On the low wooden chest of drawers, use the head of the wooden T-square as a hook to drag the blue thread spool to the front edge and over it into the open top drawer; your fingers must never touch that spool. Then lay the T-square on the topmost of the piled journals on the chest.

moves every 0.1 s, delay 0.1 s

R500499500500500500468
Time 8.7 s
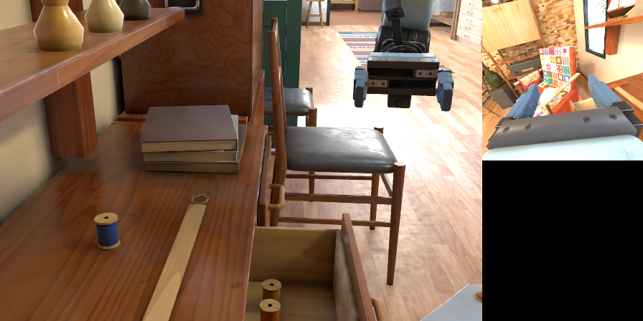C521 R550539406474509404403502526094e589427485

R493503499501499499500
R482509497502498498500
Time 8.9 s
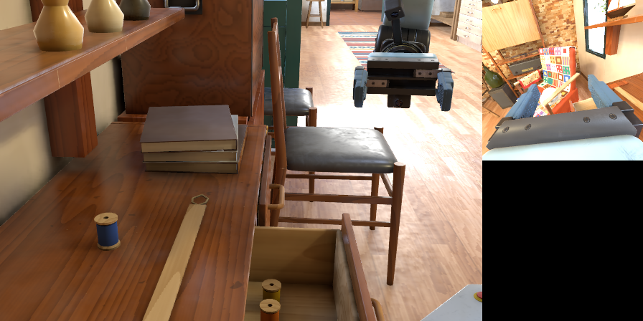C521 R549539406475510404403502526091e588427485

R471516496503496496500
R463521496505495495500
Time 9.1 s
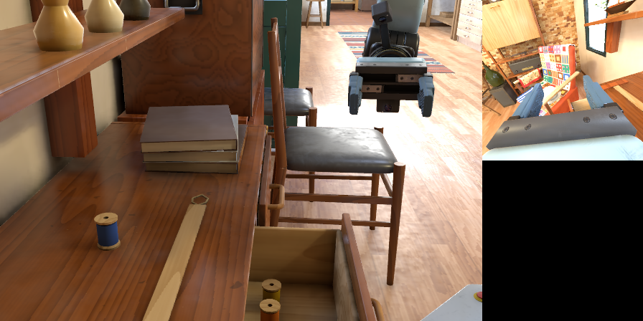C521 R544542405477512403403504524073e586428485

R458524497506495496500
R456524496507494497500e478524495
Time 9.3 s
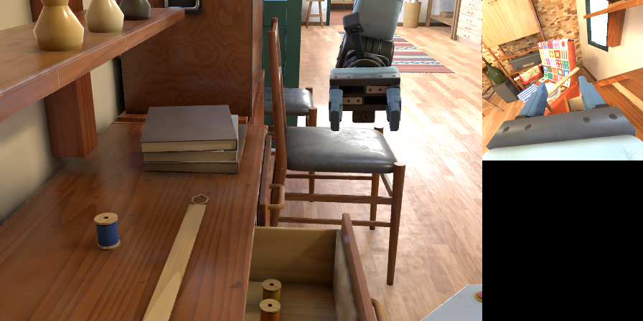C521 R536547404481516403402507520062e582433485

R454525496508494497500e480525492
R455525495509495497500
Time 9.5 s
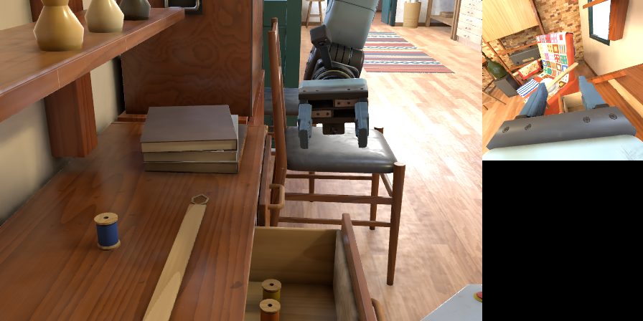C521 R526552403487522403402508515062e577438484

R454526496510496498500
R454526496511496500500
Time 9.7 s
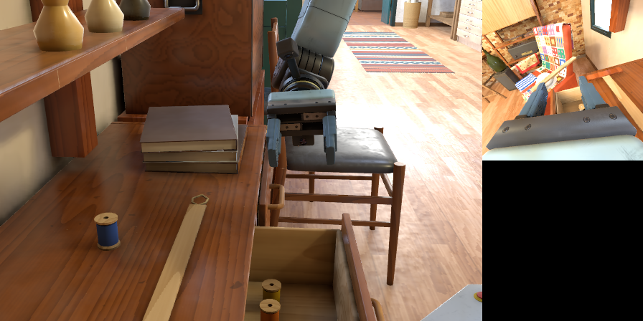C521 R516558402491529405401509512062e572444483

R454527496512496500500e485528484
R454526496513497501500e487529481
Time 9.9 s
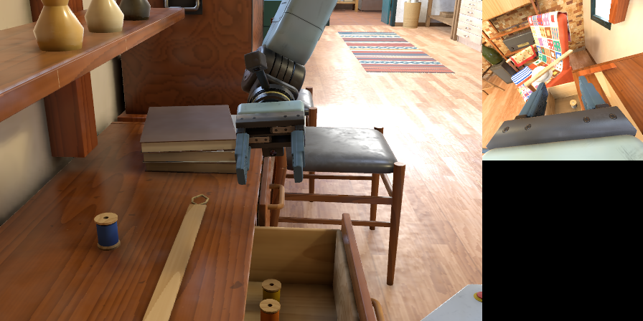C521 R506564402494536407401508509062e568450481

R455525496513498502500e488530481
R456524497512499502500e489530482
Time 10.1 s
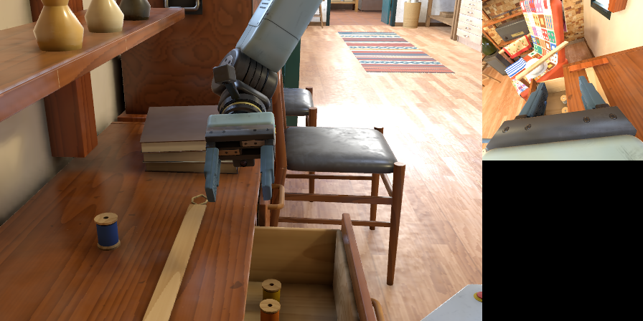C521 R493572400496547412400506507062e564459475

R461522498511499503500e491529483
R467518498510500503500
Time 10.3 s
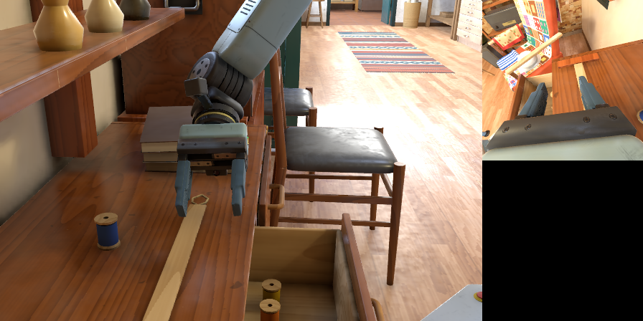C521 R487576400497553415400505507062e563463473

R475513498508500503500
R484509498505500502500
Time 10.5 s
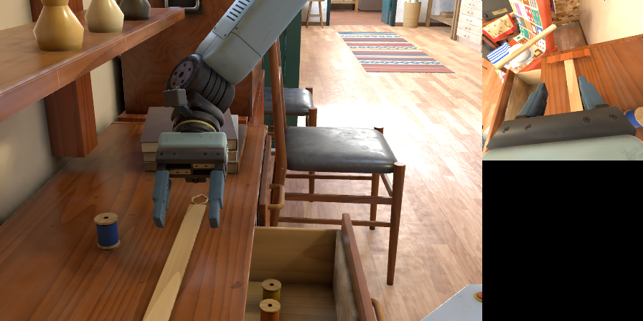C521 R480580400496558419400502507062e561469469

R491504499503501501500
R496501500
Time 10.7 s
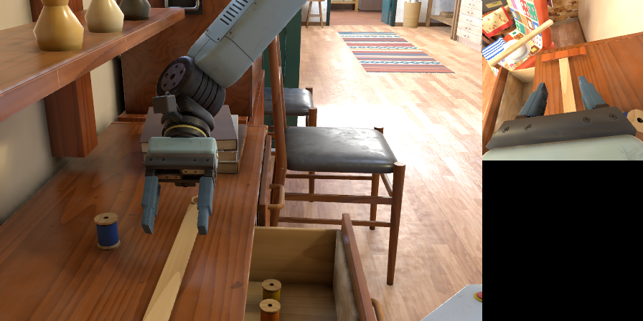C521 R477582399495561421400501506062e560472468

hold
hold
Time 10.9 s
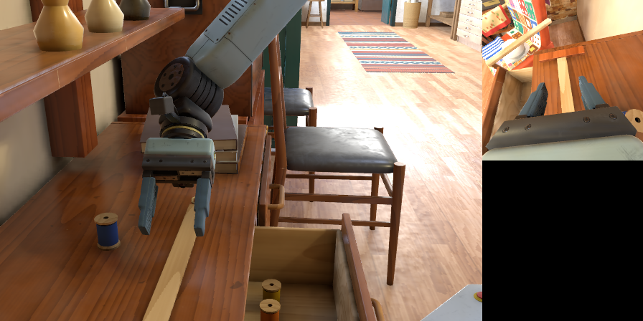C521 R476582399495561421400500507062e560473467

hold
hold
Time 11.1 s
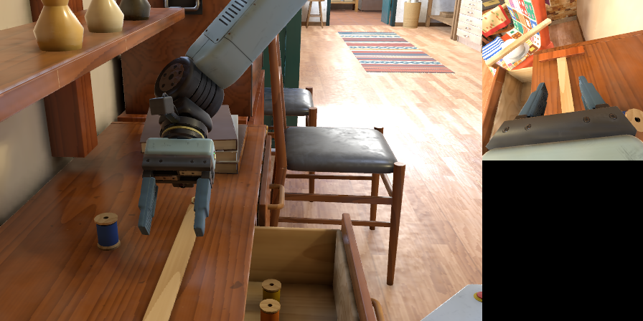C521 R476582399495561421400500507062e560472467

hold
R501498499
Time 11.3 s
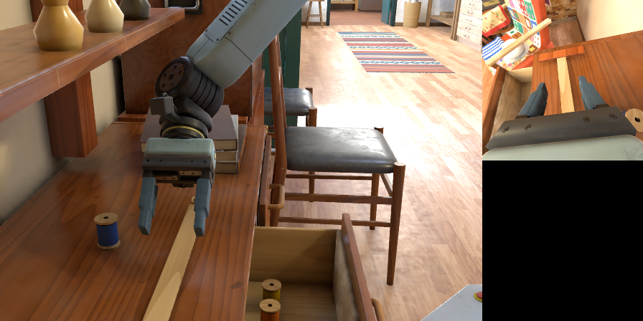C521 R476582399495561421400500507062e560472467

hold
hold
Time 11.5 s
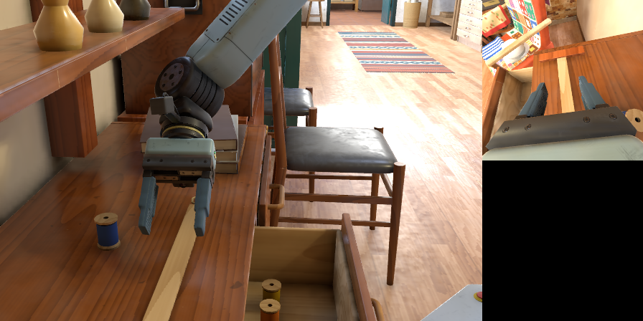C521 R476582399495561421400500507062e560472467

R500500499
R500509494
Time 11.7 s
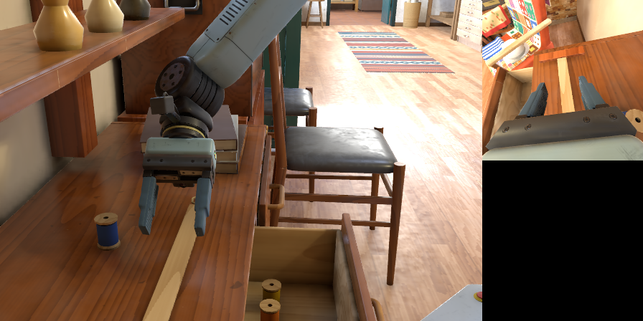C521 R476582399495561421400500507062e560472467

R500519490
R500523489500501500500
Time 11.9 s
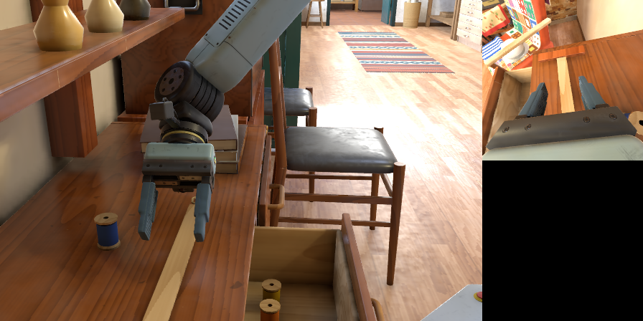C521 R476585397495561421400500507062e560474467

R499521492
R500518496
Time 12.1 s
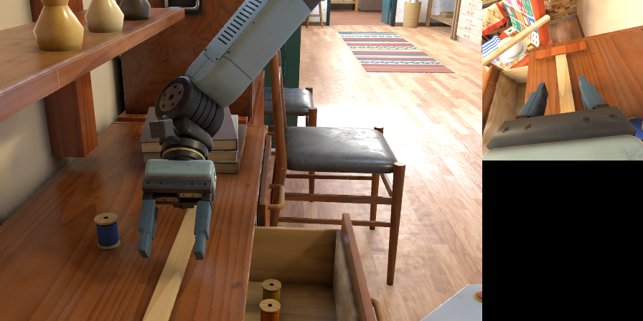C521 R476590395494561421400500508062e559478466

R500515499e497512496
R500507499
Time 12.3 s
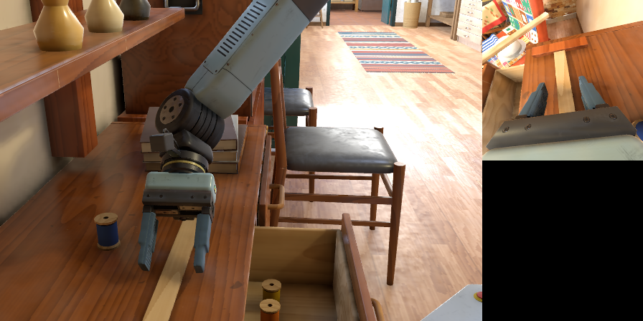C521 R476594395494561421400501508062e558481465

hold
hold
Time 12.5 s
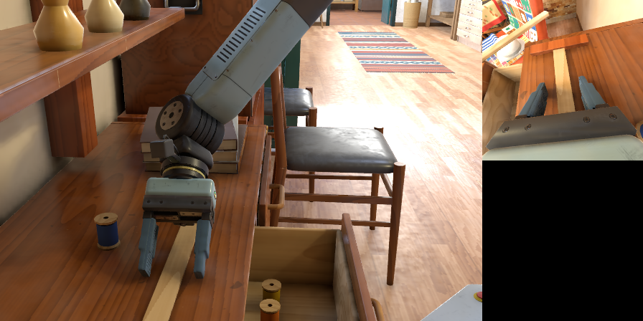C521 R476595394494561421400500508062e558483464

R500499500500500500460
R500499500500500500460
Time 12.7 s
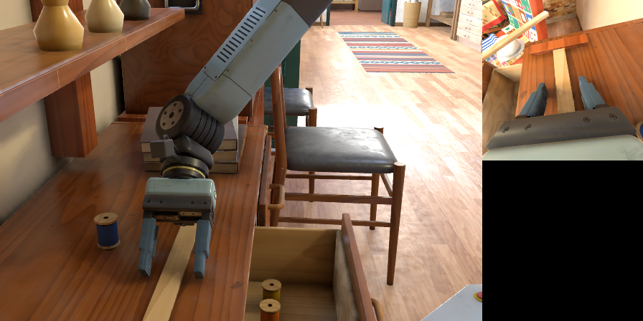C521 R476595395494561421400500508060e557483464

R500499500500500500460
R501498500500500501460
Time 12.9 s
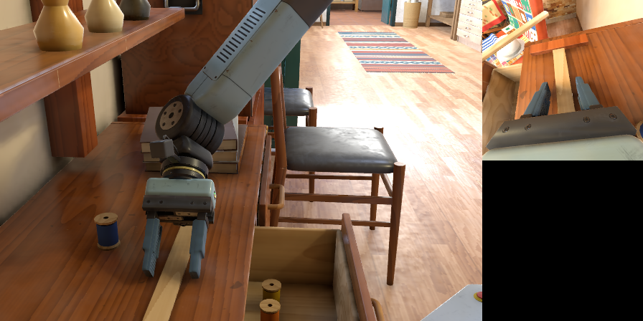C521 R476595395494561421400500508046e557483464

R501498500500500501460
R500499500500500500467
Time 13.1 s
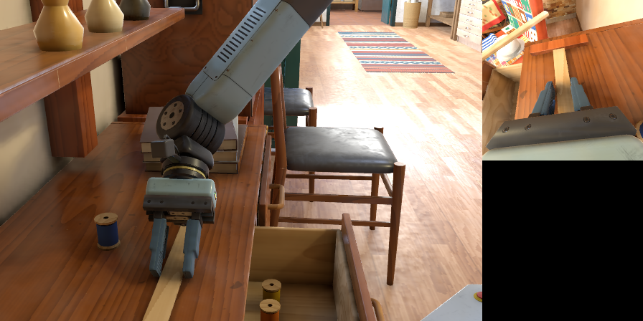C521 R476595395493561421400500508030e558483464

hold
R500499500
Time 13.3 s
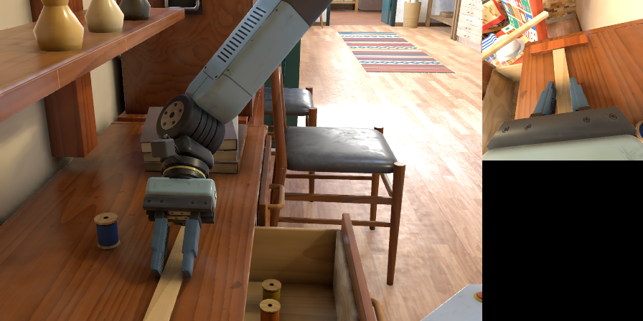C521 R476595395494561421400500508030e557483464

hold
hold
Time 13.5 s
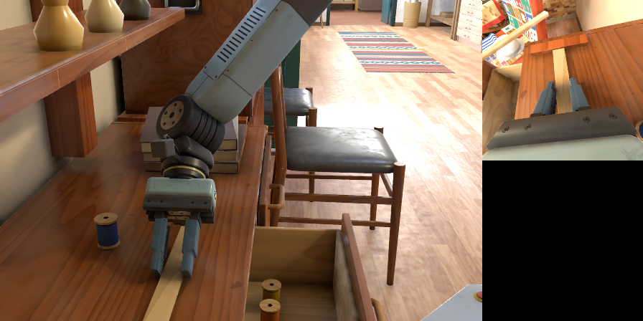C521 R476595395494561421400500508029e557483464

R498488505502502499500
R496476511504505499500
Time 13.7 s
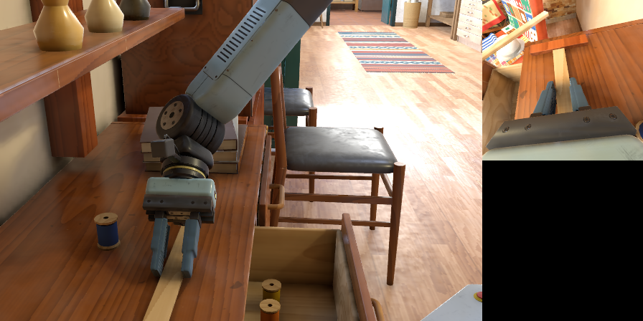C521 R476595395494562421400500508029e557483464

R493466518505508500500
R491465523506511499500
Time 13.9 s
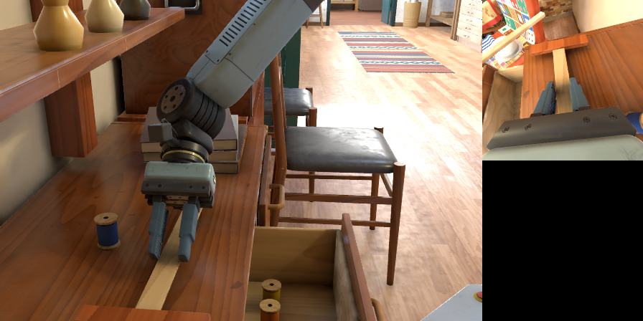C521 R475589398490564424401500513029e559478465

R488471527505514499500e514469501
R487482528503516499500e511477502
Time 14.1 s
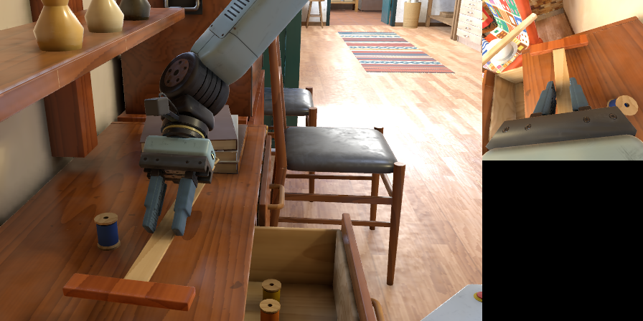C521 R472581403484567428402500522029e562470466

R487491528502517500500
R487494527501518500500
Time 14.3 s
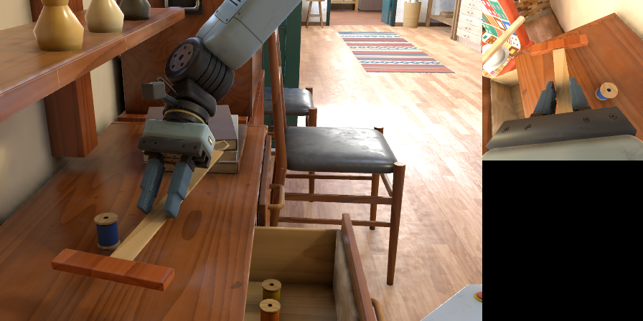C521 R469579410475569432406500534029e565465466

R488497527500518500500
R487497528500518500500
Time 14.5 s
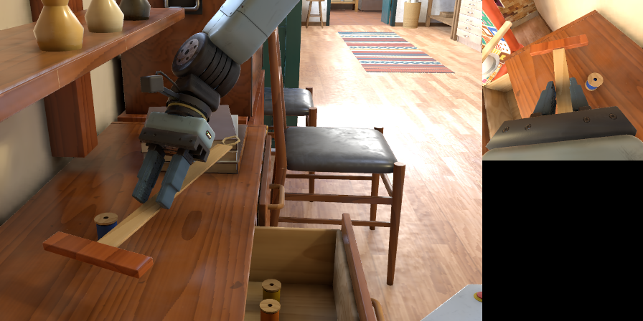C521 R466578415466569436412500547029e566462468

R488498528501517500500e503492503
R488497527501517500500e504493500
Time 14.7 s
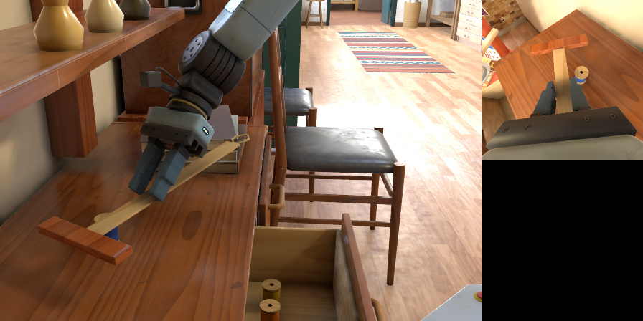C521 R463578423456569443420500561029e567459470

R489497526501517500500
R490498525500516500500
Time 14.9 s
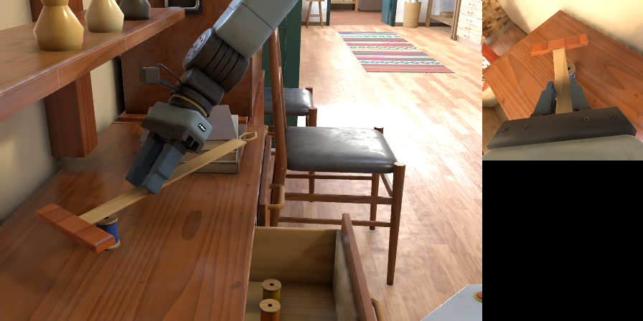C521 R460577429450570449429500570029e567457470

R491498521500513500500
R493498517501511500500
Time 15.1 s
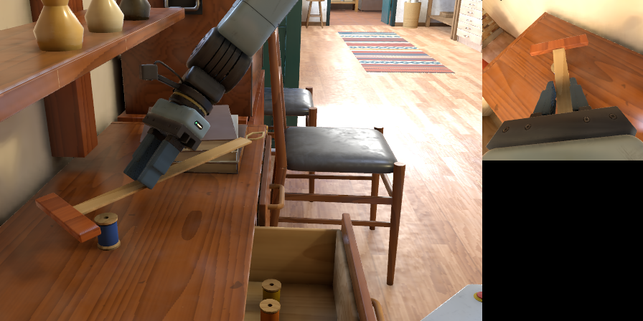C521 R459577433446570453435500576029e568457470

R495498512501508500500
R497498508500505500500
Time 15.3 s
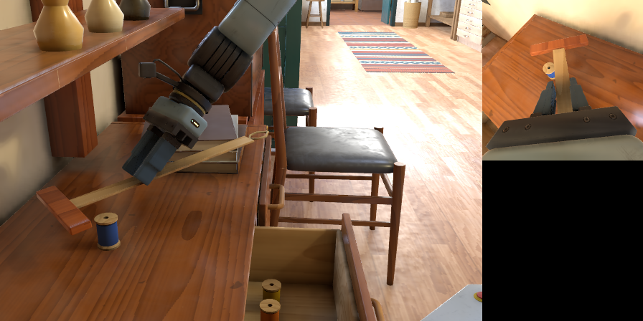C521 R457577436442570458441500581029e568456470

R498498505
R500498501500501501500
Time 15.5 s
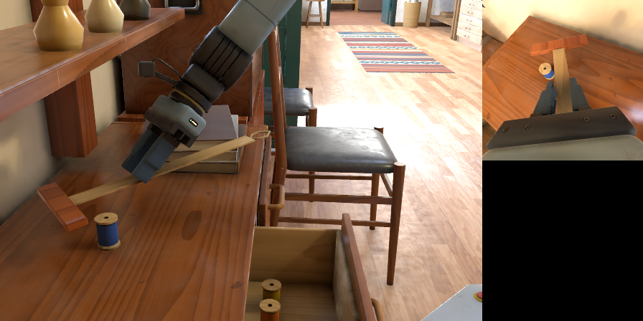C521 R457577438441570460443500582029e568456470

hold
R501498499500500500500
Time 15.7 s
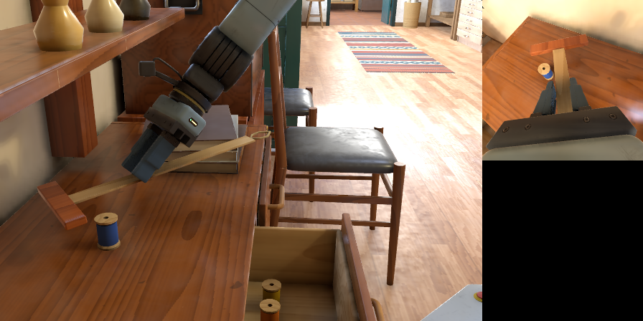C521 R457577438441570460444499583029e568456470

hold
hold
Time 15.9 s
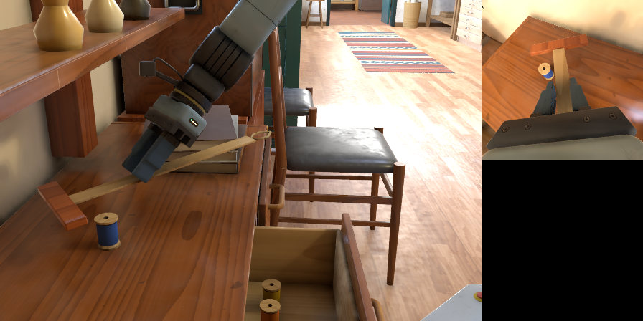C521 R457577438441570460444500583029e568456470

R501511499
R502523499
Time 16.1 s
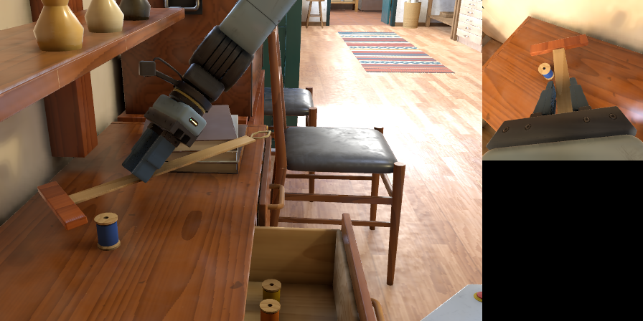C521 R457577438441570460444500583029e568456470

R503528498e494521486
R504524499e496518486
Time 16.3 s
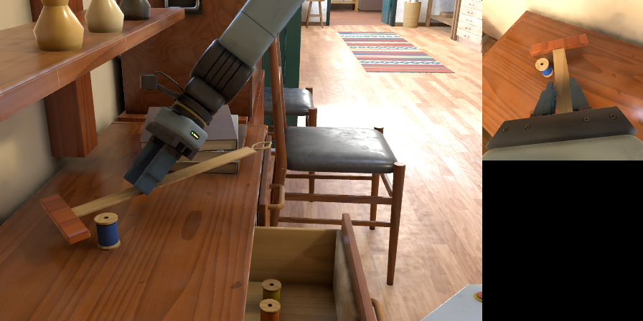C521 R457584438441570460444500583029e567459468

R510516501e500510488
R516507503e505500490
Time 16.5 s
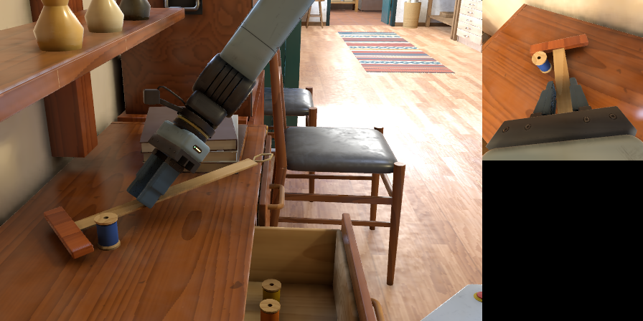C521 R459590438441570460444500583029e566464464

R519501505e508494492
R521500508e508492493
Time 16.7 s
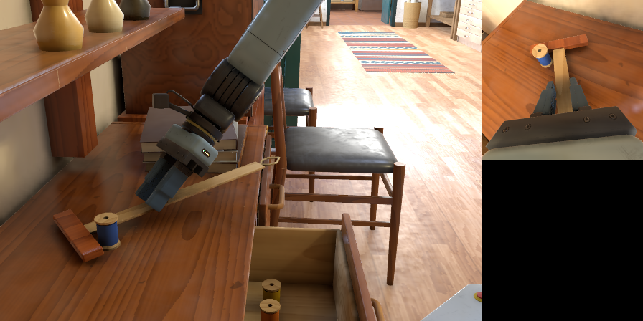C521 R463590439441570460444500583029e568463462

R525498514e509489495
R529498518e510488496
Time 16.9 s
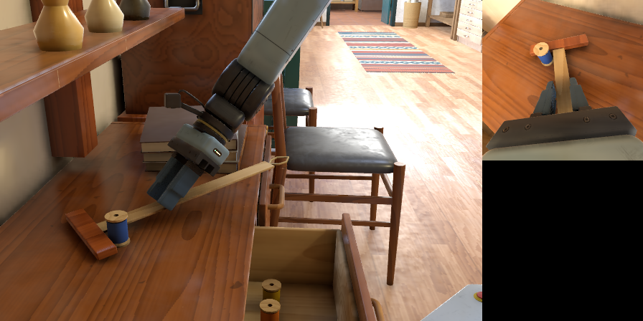C521 R467590441441570460444500583029e569462462

R531499519e510488497
R532499520e509488498
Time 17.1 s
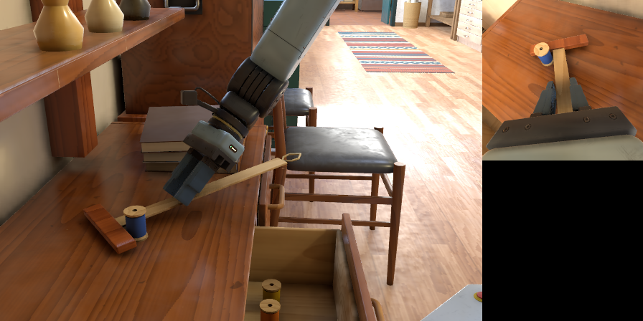C521 R473590445441570460444500583029e571459461

R533499521e509489499
R533499520e508490499
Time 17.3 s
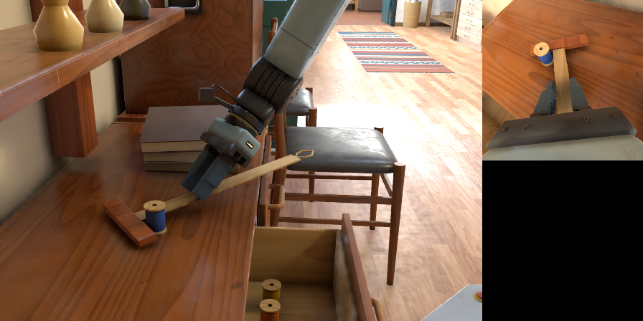C521 R480590450441570460444500583029e573456460

R532499521e507490500
R532499521e506491501
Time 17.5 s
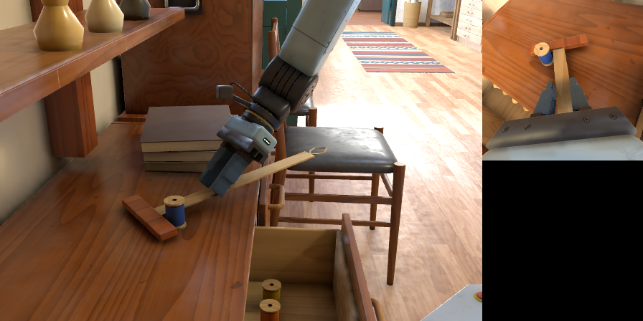C521 R489590455441570460444499583029e576453460

R533499521e505492501
R532498520e505492502
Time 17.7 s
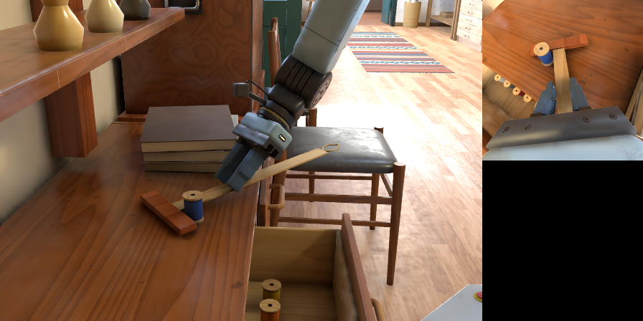C521 R496590460441570460444499583029e577451460

R530499518e504494502
R528500515e503495501
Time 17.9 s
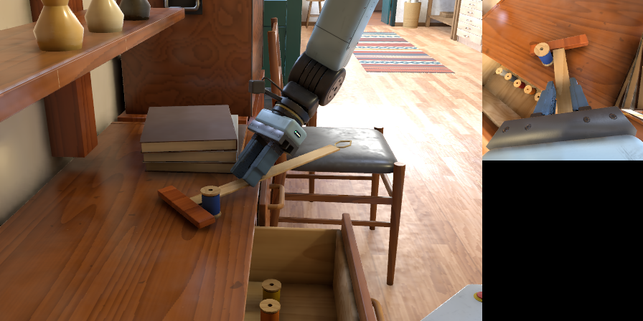C521 R501590463441570460444500583029e578450460

R524499510e503496500
R521498506e504497498
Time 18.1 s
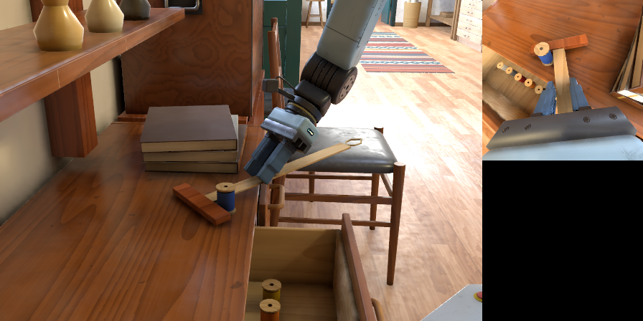C521 R508590467441570460444500583029e579448461

R520499502
R519499499
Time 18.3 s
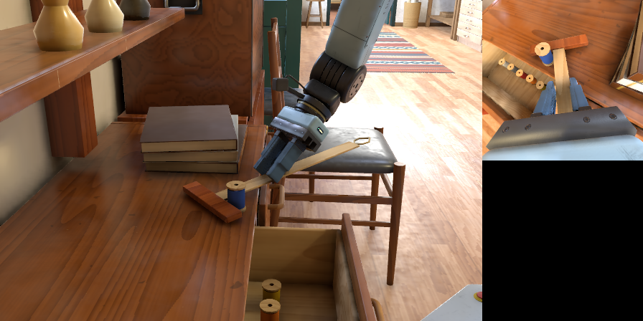C521 R512590467441570460444500583029e580447460

R519499498
R520499498500499500500
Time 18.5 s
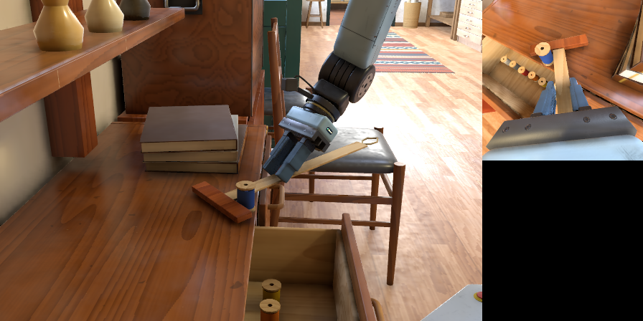C521 R515590467441570460444499583029e581447459

R519499498
R517499498
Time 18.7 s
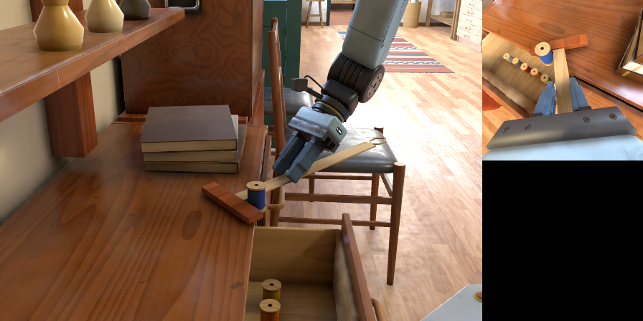C521 R520590467441570460443499582029e583446458

R510499499
hold
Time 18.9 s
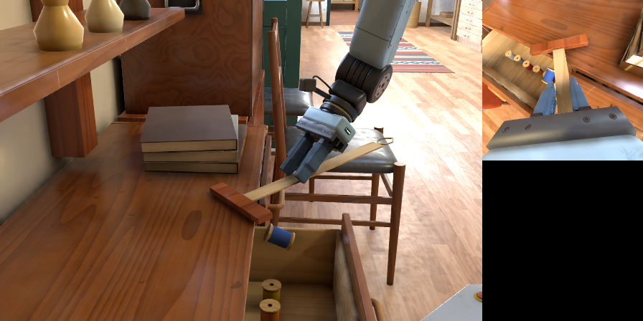C521 R523590466441570460443499582029e583446458

hold
hold
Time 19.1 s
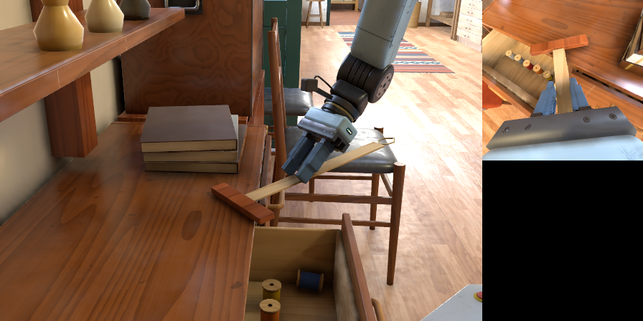C521 R523590467441570460443500582029e583446457

hold
R501498500
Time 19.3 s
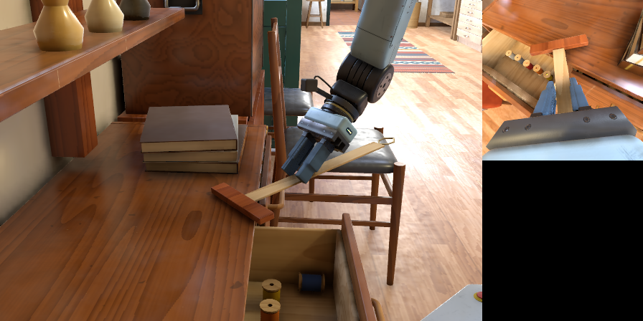C521 R523590466441570460443500582029e583446457

hold
hold
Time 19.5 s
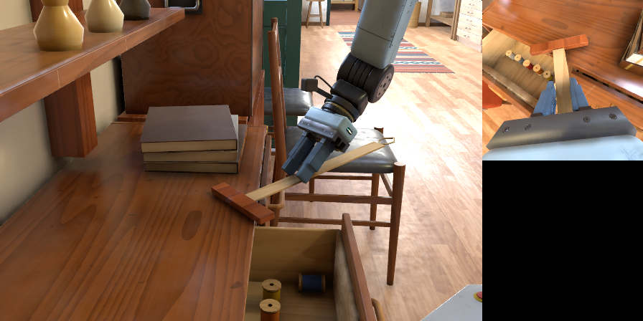C521 R523590467441570460443500582029e583446457

hold
R495488503
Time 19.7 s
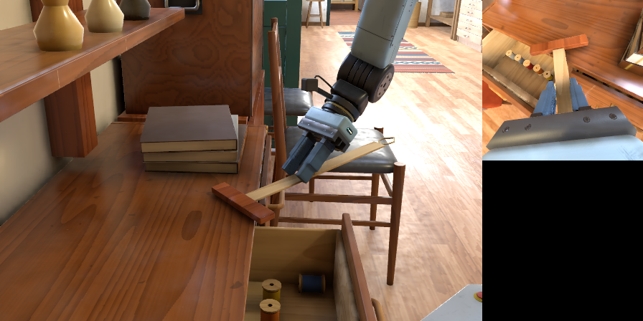C521 R523590467441570460443500582029e583446457

R489476507499500501500
R485466510e511476519
